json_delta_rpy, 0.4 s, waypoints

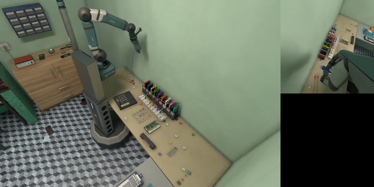R 381 -149 512, 43 45 -79, -26 -77 -58, 0, tips 20 36 107, 18 58 107, 6 45 62. Base. Camera -541 -1028 1249, 51 46 -73, 68 -73 1

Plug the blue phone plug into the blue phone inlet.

{"arm": {"position": {"x": -0.2, "y": 0.3, "z": 0.3}, "thumb": {"thumb_x": 0.1, "thumb_y": 9.6, "thumb_z": -5.2}, "index": {"index_x": 2.0, "index_y": -9.9, "index_z": -5.9}, "middle": {"middle_x": 0.0, "middle_y": 0.0, "middle_z": 0.1}}, "base": {"forward": -0.1, "left": 0.0, "turn_left": 0.0}}
